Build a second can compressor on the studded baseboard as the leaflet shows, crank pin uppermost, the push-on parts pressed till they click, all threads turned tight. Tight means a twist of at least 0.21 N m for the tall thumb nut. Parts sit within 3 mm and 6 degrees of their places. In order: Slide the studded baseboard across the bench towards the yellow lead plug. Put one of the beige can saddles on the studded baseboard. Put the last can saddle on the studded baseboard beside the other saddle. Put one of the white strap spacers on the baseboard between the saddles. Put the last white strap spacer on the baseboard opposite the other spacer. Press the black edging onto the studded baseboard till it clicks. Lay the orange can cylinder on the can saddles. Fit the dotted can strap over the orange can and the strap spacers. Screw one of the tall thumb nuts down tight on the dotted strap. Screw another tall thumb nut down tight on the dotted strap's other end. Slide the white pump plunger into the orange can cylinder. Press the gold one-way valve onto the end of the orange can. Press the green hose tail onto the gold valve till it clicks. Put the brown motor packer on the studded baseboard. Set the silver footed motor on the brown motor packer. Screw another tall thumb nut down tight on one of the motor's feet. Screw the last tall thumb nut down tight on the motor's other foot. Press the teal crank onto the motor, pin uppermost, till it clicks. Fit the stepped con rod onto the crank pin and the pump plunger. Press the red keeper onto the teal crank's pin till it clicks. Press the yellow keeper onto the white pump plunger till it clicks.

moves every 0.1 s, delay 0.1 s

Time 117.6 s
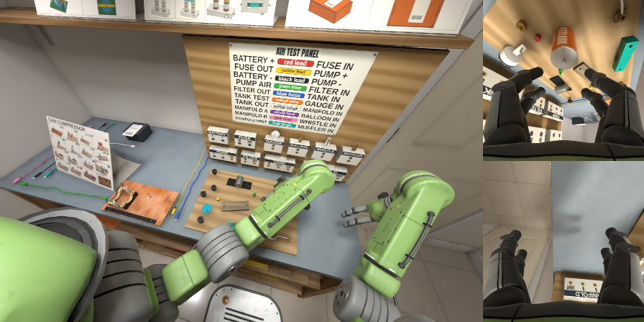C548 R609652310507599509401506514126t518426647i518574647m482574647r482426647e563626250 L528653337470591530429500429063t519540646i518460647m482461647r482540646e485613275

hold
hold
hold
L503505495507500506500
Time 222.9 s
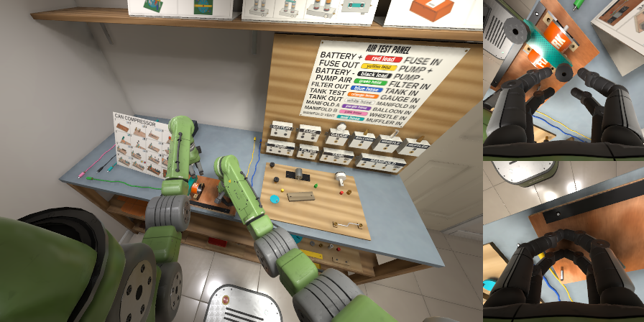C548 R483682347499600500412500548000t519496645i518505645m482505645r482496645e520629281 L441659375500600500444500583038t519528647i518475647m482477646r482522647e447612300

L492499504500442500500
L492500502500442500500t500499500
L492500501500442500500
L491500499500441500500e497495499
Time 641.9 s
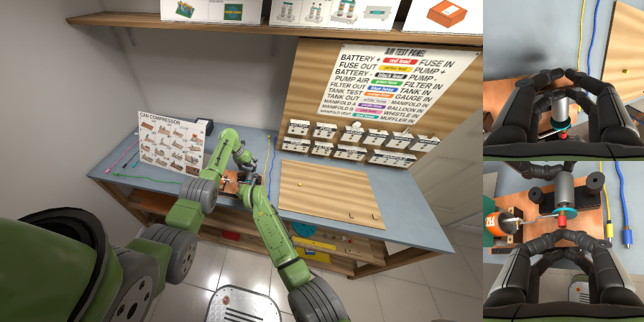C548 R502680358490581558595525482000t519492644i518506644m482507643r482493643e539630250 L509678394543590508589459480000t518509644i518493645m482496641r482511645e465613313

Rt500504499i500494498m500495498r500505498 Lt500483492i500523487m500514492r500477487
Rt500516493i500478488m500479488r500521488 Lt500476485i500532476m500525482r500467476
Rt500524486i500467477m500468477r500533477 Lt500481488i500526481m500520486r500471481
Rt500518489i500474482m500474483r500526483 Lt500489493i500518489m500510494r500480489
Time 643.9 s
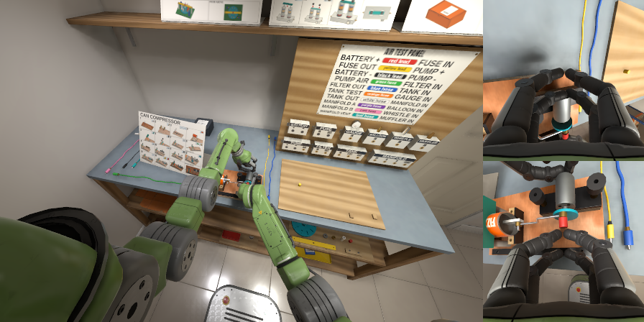C548 R502680359490581558595525482002t519491644i518508645m482508644r482492644e538630251 L508679395543590507589459480000t518509644i518493645m482499639r482512645e465613315

R499499500t500523486i500468477m500468478r500532478 Lt500477486i500531477m500520485r500467476
Rt500519489i500474482m500473482r500527482 Lt500484491i500523485m500512492r500474484
Rt500511494i500483490m500482490r500518490 Lt500491495i500514492m500503499r500483492
Rt500504497i500492496m500491496r500509496 Lt500498499i500505498m500495504r500493498
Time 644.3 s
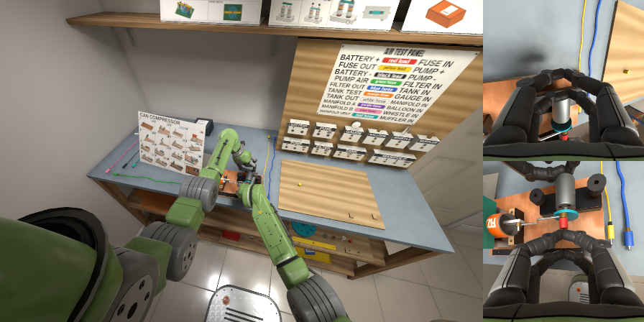C548 R501680359490581558595525482000t519494643i518504643m482505642r482495642e538630251 L508679395544590507589459480000t518506643i518496644m482501637r482511644e465613315

Rt500497501i500502501m500501501r500499501 Lt500504501i500497501m500488506r500500501
Rt500496501i500505502m500504502r500496502 Li500497502r500500501
hold
Rt500503499i500496499m500496498r500504498 Lt500495499i500506498m500495503r500493497
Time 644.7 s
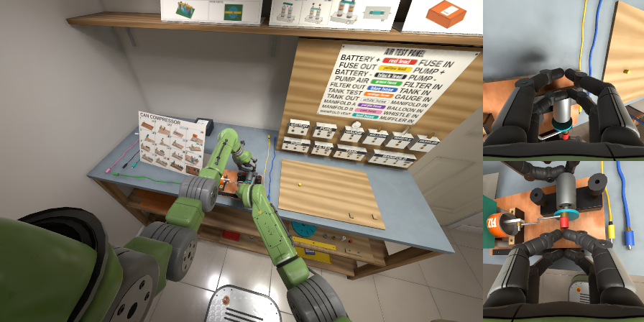C548 R501680359490581558595525482001t518491644i518507644m482508644r482492644e538630252 L508679395543590507589459480000t518509644i518493645m482499639r482512645e465613315

Rt500515493i500479489m500480488r500520488 Lt500484493i500522487m500508495r500479488
Rt500524487i500468478m500468478r500532478 Lt500476486i500533476m500519486r500467477
Rt500519489i500473482m500473482r500527482 Lt500480488i500529480m500516488r500471480
Rt500512493i500482489m500482490r500518490 Lt500488493i500520488m500508495r500481489
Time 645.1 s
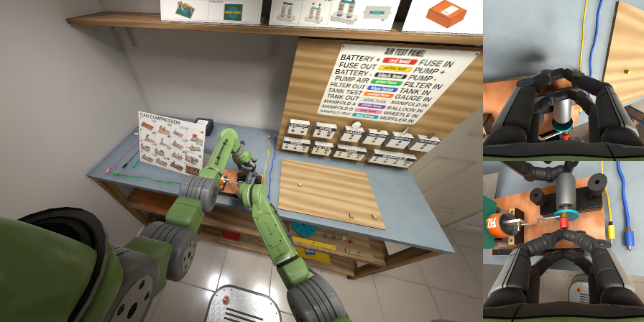C548 R501680359490581558595525482000t519495643i518504643m482505642r482495642e538630251 L508679395543590507589459480000t518505643i518495644m482500638r482509643e465613315

Rt500504498i500491496m500492497r500508497 Lt500495497i500510495m500500501r500490496
Rt500497501i500501501m500502501r500499501 Lt500502500i500501500m500491505r500499501
Rt500496501i500504502m500504502r500496502 Lt500504501i500497501m500489506r500502502
R500500499t500497501 Lm500489506
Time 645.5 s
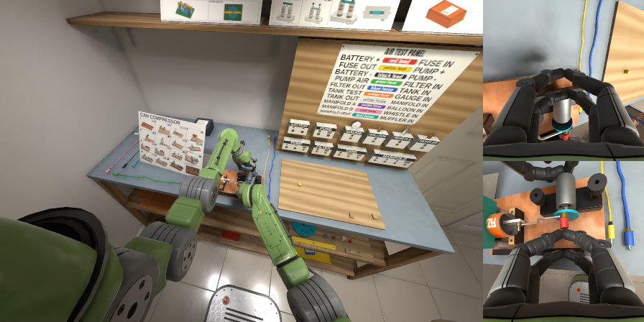C548 R501680359490581558595525482000t519492644i518506644m482507643r482494643e538630251 L508679395543590508589459480000t518507643i518494645m482499638r482510644e465613315

Rt500503499i500497498m500496498r500504498 Lt500501501
Rt500514493i500480489m500480489r500520489 Lt500490496i500514493m500502499r500486493
Rt500523486i500468478m500468478r500532478 Lt500479489i500528482m500514490r500473482
Rt500519489i500474482m500473482r500527482 Lt500477486i500532477m500520485r500468477
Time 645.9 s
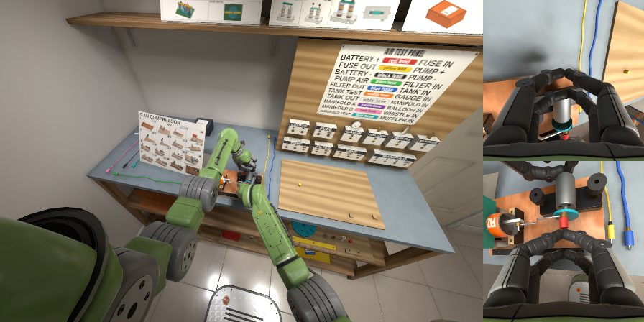C548 R501680359490581558595525482000t519494643i518504643m482505642r482495643e538630251 L508679395543590508589459480000t518507643i518495644m482499638r482510644e465613315

Rt500512494i500483490m500482490r500518490 Lt500484490i500523485m500512492r500476485
Rt500504498i500492496m500492496r500508496 Lt500491495i500514492m500504498r500486493
Rt500497501i500502501m500501501r500498501 Lt500498499i500505498m500496503r500495499
Rt500496501i500505502m500504502r500496502 Lt500504501i500497502m500489506r500502502
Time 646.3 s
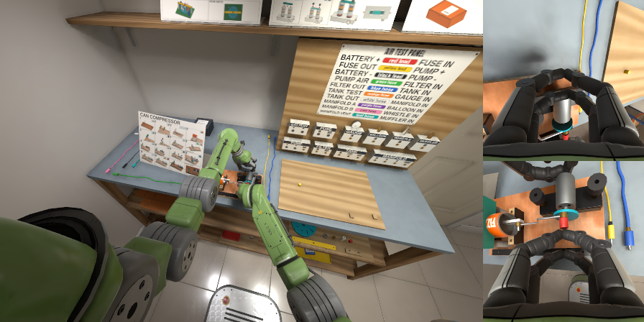C548 R501680359490581558595525482000t519493643i518505643m482506643r482494643e538630251 L508679395543590508589459480000t518506643i518495644m482499638r482509643e465613315

Li500497502
Rt500503499i500496498m500496498r500504498
Rt500515493i500479488m500480488r500520488 Lt500495498i500506497m500495503r500494497
Rt500524487i500468478m500468478r500532478 Lt500484492i500522487m500508495r500479488
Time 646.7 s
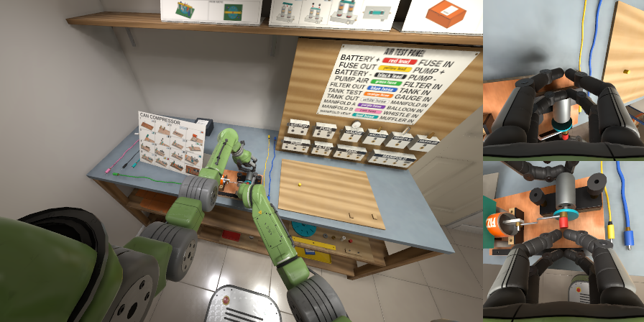C548 R501680359490581558595525482000t518492643i518506644m482507643r482493643e538630251 L508679395543590508589459480001t518509644i518493645m482499639r482511645e465613315

Rt500519489i500474482m500473482r500527482 Lt500476486i500532477m500519486r500468477
Rt500512493i500482490m500483490r500518490 Lt500481489i500528481m500516489r500472482
Rt500504497i500492496m500492496r500508496 Lt500488494i500519489m500508496r500481490
Rt500497501i500501502m500502502r500498502 Lt500495497i500510495m500500501r500490496
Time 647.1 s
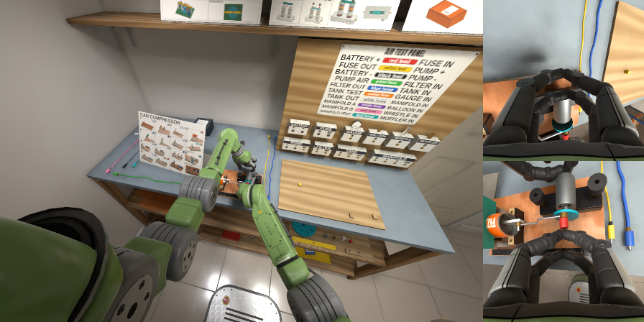C548 R501680359490581558595525482000t519494643i518505643m482505642r482495642e538630251 L508679395543590507589459480000t518505643i518495644m482500637r482509643e465613315

Rt500496501i500504502m500504502r500496502 Lt500502500i500500501m500491505r500499501
Rt500497501i500504502m500504502 Lt500504501i500497501m500489506r500502502
Rt500504499i500496498m500496498r500504498 Li500497501
Rt500515493i500480489m500480489r500520489
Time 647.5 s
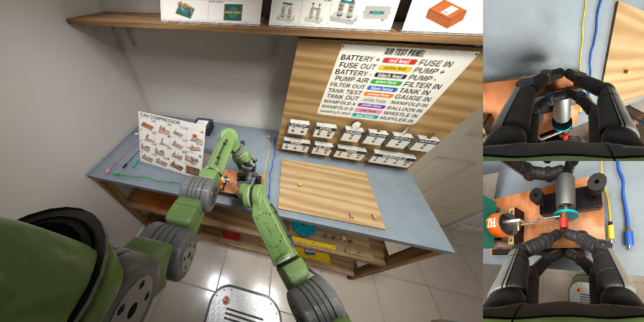C548 R501680359490581558595525482002t518490644i518508645m482509644r482491644e538630251 L508679395543590508589459480000t518509644i518493645m482499639r482511645e465613315

Rt500524486i500468477m500468478r500532478 Lt500490496i500514493m500502499r500486493
Rt500519489i500473482m500473482r500527482 Lt500480490i500528483m500514491r500473483
Rt500512494i500482490m500482490r500517490 Lt500477486i500532477m500520485r500468477
Rt500505498i500491496m500492496r500508496 Lt500484491i500523485m500512492r500476485
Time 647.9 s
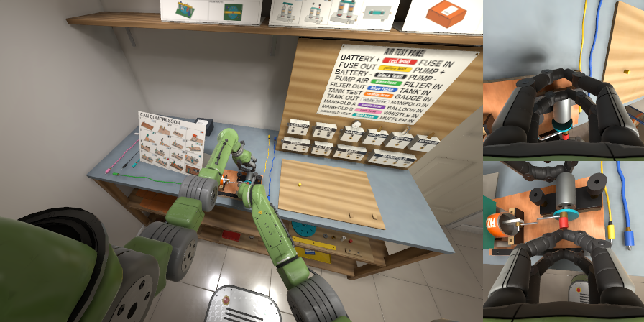C548 R501680359490581558595525482000t519495643i518504643m482505642r482495642e538630251 L508679395543590507589459480000t518505643i518495644m482500638r482509644e465613315

Rt500498501i500501501m500502501r500498501 Lt500492495i500514492m500504498r500485493
Rt500496501i500504502m500504502r500496502 Lt500499499i500505498m500496503r500495499
Rm500504502 Lt500504501i500497501m500489506r500502502
Rt500502498i500496498m500496498r500504498 Li500497502
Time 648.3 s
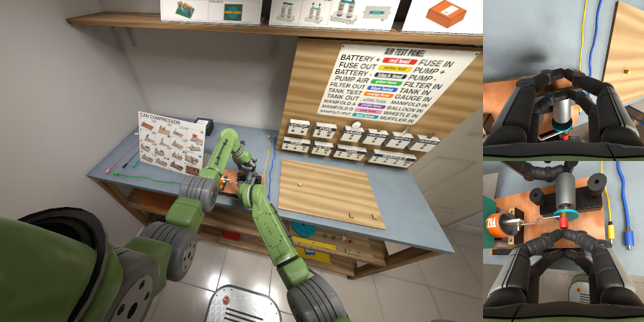C548 R501680359490581558595525482000t519491644i518507645m482508644r482492644e538630251 L508679395543590508589459480000t518507643i518495644m482499638r482510644e465613315

Rt500514493i500480488m500480489r500520489 Lt500502501
Rt500523486i500468477m500468478r500532478 Lt500491496i500513493m500502499r500487493
Rt500519489i500474482m500473482r500527482 Lt500480490i500528482m500514491r500474483
Rt500511494i500483490m500482490r500517490 Lt500477486i500531477m500520485r500468477
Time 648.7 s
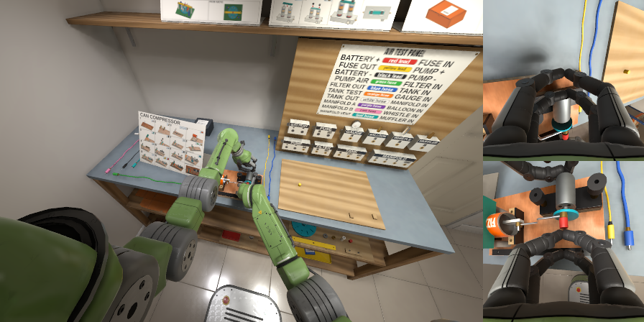C548 R501680359490581558595525482000t519494642i518504643m482505642r482495642e538630251 L508679395543590508589459480000t518507643i518495644m482499638r482510644e465613315

Rt500504498i500492496m500492496r500508496 Lt500484491i500523485m500512492r500477485
Rt500497501i500502501m500502501r500498501 Lt500492495i500514492m500504498r500486493
Rt500495502i500505502m500504502r500496502 Lt500499499i500505498m500496503r500495499
Ri500504502m500504502r500496502 Lt500504502i500497502m500489507r500502503
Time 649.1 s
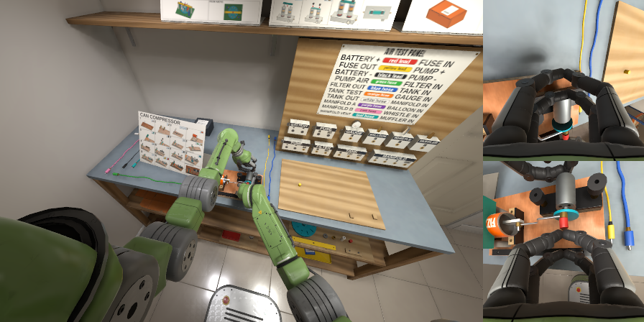C548 R501680359490581558595525482000t518492643i518506644m482507643r482493643e538630251 L508679395543590508589459480000t518506643i518495644m482499638r482509643e465613315

Rt500503499i500496498m500496498r500504498 Lt500504501i500496502m500489506
Rt500516493i500479489m500480489r500520489 Li500497501
Rt500525486i500468478m500468478r500532478 Lt500492496i500510494m500499500r500489494
Rt500520488i500472481m500472481r500528481 Lt500481491i500526484m500512492r500475484
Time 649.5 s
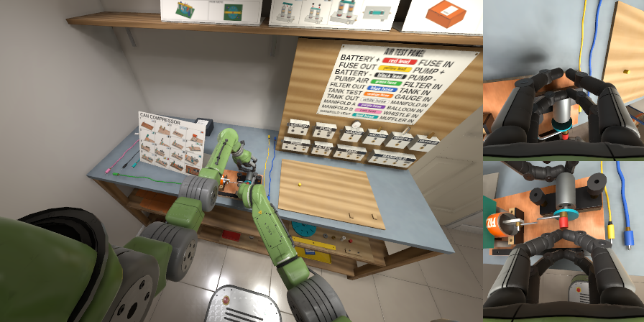C548 R501680359490581558595525482000t519494643i518504643m482505642r482495642e538630251 L508679395543590508589459480001t518510644i518492645m482499639r482511646e465613315

Rt500513493i500481489m500481489r500519489 Lt500476486i500532477m500520485r500468476
Rt500506497i500490495m500490495r500510495 Lt500483490i500525484m500514490r500475483
Rt500499500i500499500m500500501r500500501 Lt500491495i500516491m500506497r500484491
Rt500495501i500504502m500505502r500495502 Lt500498499i500507498m500498503r500493498
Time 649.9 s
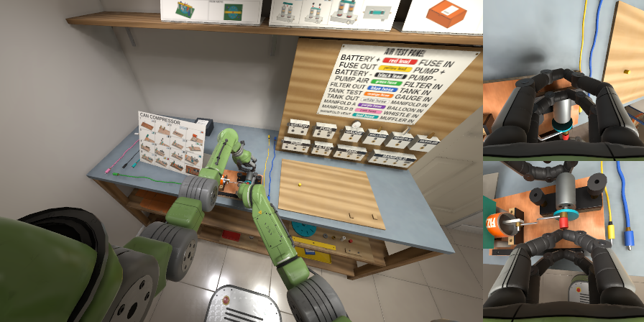C548 R501680359490581558595525482000t519494643i518505643m482506642r482495642e538630251 L508679395543590507589459480000t518505642i518495643m482500637r482509643e465613315

Ri500504502 Lt500505501i500497502m500489506r500502502
Rt500500499i500501500m500499500r500500499 Lt500504501i500497502m500489506
Rt500513494i500483491m500482491r500517491
Rt500523488i500470480m500469480r500531480 Lt500492497i500510495m500499501r500489495
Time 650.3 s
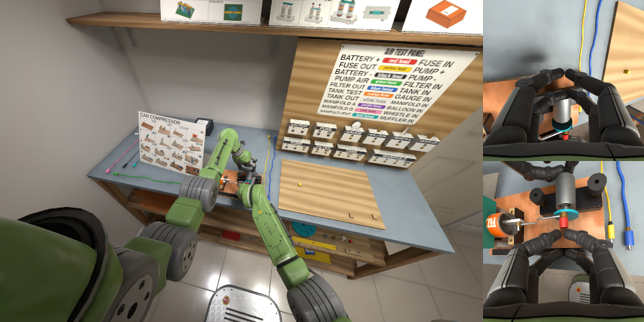C548 R501680359490581558595525482000t518491643i518507644m482508644r482492643e538630251 L508679395543590508589459480001t518509644i518493645m482499639r482511645e465613315

Ri500472480m500472480 Lt500481491i500525484m500511492r500476485
Rt500512493i500481488m500481488r500519489 Lt500476486i500532477m500520485r500468477
Rt500505497i500490495m500490495r500510495 Lt500483490i500525483m500514490r500475483
Rt500498500i500499500m500499500r500500501 Lt500491495i500516491m500506497r500484492
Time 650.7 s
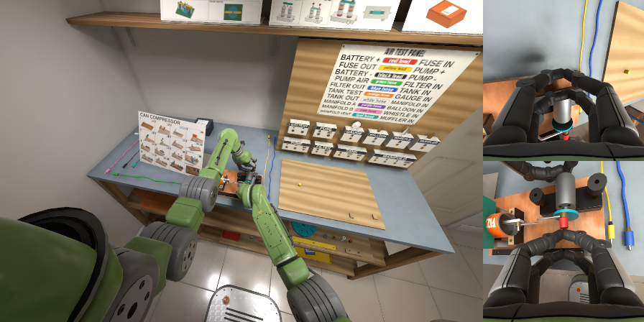C548 R501680359490581558595525482000t519495643i518505643m482505642r482495642e538630251 L508679395543590507589459480000t518505643i518495644m482500637r482509643e465613315

Rt500495502i500504502m500504502r500495503 Lt500498499i500507497m500497503r500493498
Ri500504502 Lt500505502i500497502m500489507r500502503
Rt500499500i500501500m500500499r500500499 Lt500504501m500489506
Rt500512494i500483491m500483491r500517490 Li500497501
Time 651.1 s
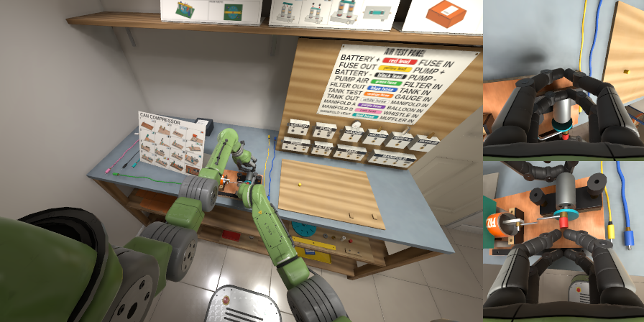C548 R501680359490581558595525482002t519490644i518508645m482509644r482491645e538630251 L508679395543590508589459480000t518508644i518494645m482499639r482511645e465613315

Rt500523488i500470480m500470481r500531480 Lt500492496i500510494m500499500r500489494
Rt500521488i500472481m500472481r500529481 Lt500481491i500525484m500512492r500475484
Rt500513493i500481489m500481489r500519489 Lt500477486i500532477m500520485r500468476
Rt500505497i500490495m500490495r500510495 Lt500483491i500525484m500514491r500475484
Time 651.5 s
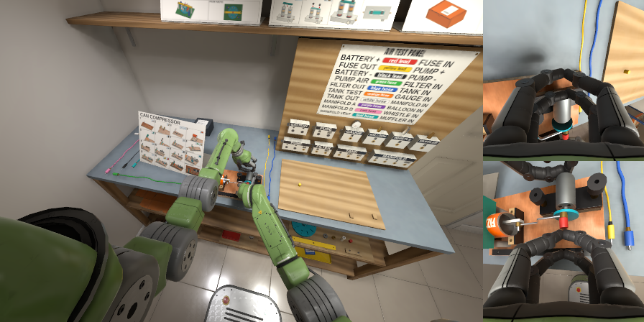C548 R501680359490581558595525482000t519495643i518504643m482505642r482495642e538630251 L508679395543590507589459480000t518505643i518495643m482500638r482509644e465613315

Rt500498500i500500501m500500501r500500501 Lt500491495i500516491m500506497r500484491
Rt500495501i500505502m500504502r500496502 Lt500498499i500507497m500497502r500493498
Rt500496501i500505502m500504502r500496502 Lt500504501i500497502m500489506r500502502
Rt500500501i500501500m500499500r500501500 Lt500504501
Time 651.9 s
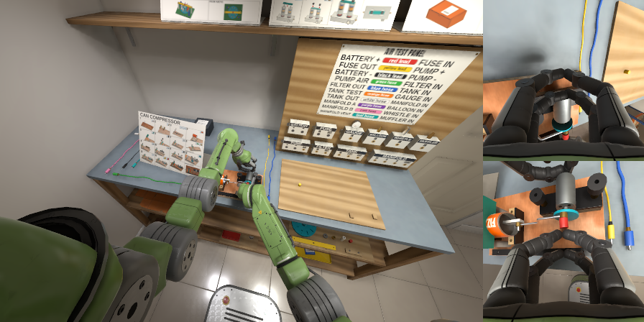C548 R501680359490581558595525482000t518490643i518507644m482508644r482492644e538630251 L508679395543590508589459480000t518507643i518495644m482499638r482510644e465613315

Rt500513495i500483491m500483491r500517491
Rt500523488i500470480m500470480r500530480 Lt500493497i500510495m500499501r500489495
Rt500520488i500472481m500471480r500529480 Lt500482491i500525484m500512492r500476485
Rt500513493i500481489m500480489r500519489 Lt500476486i500532477m500520485r500468477
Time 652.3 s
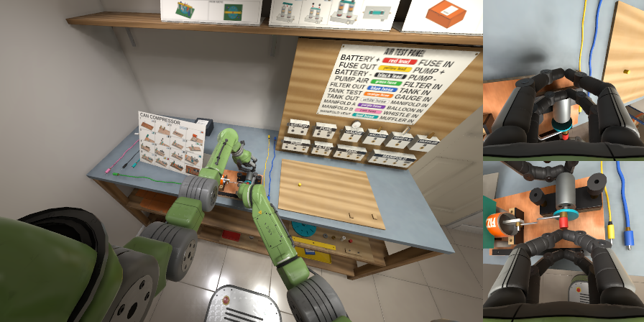C548 R501680359490581558595525482000t519494643i518504643m482505642r482495642e538630251 L508679395543590508589459480000t518507643i518495644m482499638r482510645e465613315

Rt500505497i500490495m500490495r500510495 Lt500483491i500525484m500514491r500475484
Rt500498500i500500501m500499500r500500501 Lt500490495i500516491m500506497r500484492
Rt500495501i500505502m500504502r500495502 Lt500497498i500506497m500497502r500493497
Ri500505502 Lt500504501i500497502m500489506r500502502
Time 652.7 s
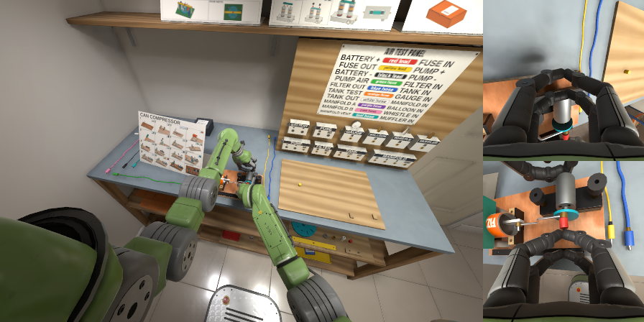C548 R501680359490581558595525482000t518492643i518505644m482506643r482494643e538630251 L508679395543590508589459480000t518506643i518495644m482500638r482509643e465613315

Rt500501500i500501500m500500499r500501500 Lt500504501i500497502
Rt500513495i500483491m500483491r500517491
Rt500522488i500470480m500470480r500531480 Lt500493497i500510495m500499501r500489495
Rt500520488i500472481m500472481r500529480 Lt500482491i500525484m500512492r500475485
